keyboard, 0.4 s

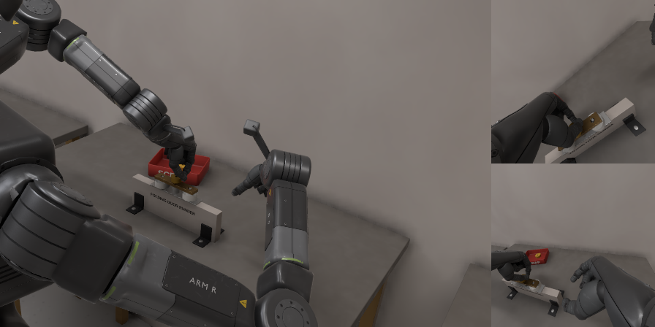R 56 597 1011, -57 74 36, 54 0 84, 21, tips 15 22 125, 15 72 126, 6 44 74, -10 40 66, -21 39 60. L -90 659 1138, 0 100 0, -57 0 -82, 0, tips 28 -47 118, 16 -59 124, 7 -45 63, -10 -42 56, -22 -41 51. Base. Camera 787, 5 47 88, 100 -10 0

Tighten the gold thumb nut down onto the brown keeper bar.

R> a1 s1 L> a1 s2 e29 z7 thumb 0 4 2 index -1 -6 2 middle 0 1 5 ring 0 1 4 little 0 1 3
